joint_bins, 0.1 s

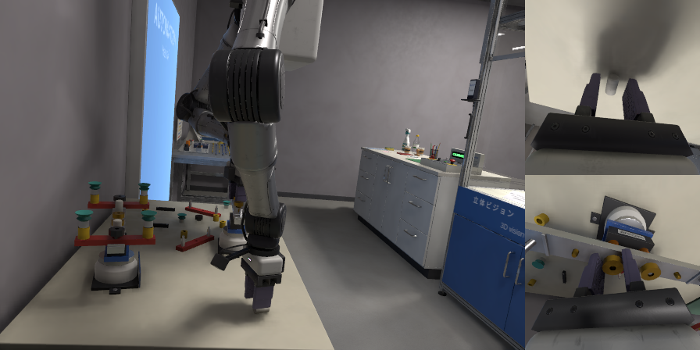R joints 33 24 -127 121 14 -84 -84, 51 -88 153, 0 0 -100, -45 89 0, 28. L joints 15 54 -115 101 -7 -46 -54, 19 320 39, 0 0 -100, 29 -96 0, 35. Torso joints 693. Base. Camera 134 1086 439, -13 -98 -18, -99 11 10

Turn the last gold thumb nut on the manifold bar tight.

128 128 128 128 128 128 128 0 128 128 128 128 128 128 128 95 128 128 128 128
